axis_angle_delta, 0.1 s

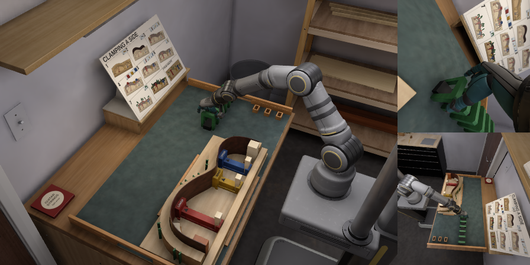R 598 -154 92, -1 -26 -97, 100 0 -1, 54, tips 12 -6 104, 13 84 105, 5 37 62. Base. Camera 125 910 1105, 31 -65 -69, -90 -44 1

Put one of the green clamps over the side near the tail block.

position: 0.0 0.0 -1.1; rotation: -0.02 -1.00 -0.02 0.1; gripper: 5.4; thumb: 0.0 0.0 0.0; index: 0.0 0.0 0.0; middle: 0.0 0.0 0.0
base: 0.0 0.0 0.0
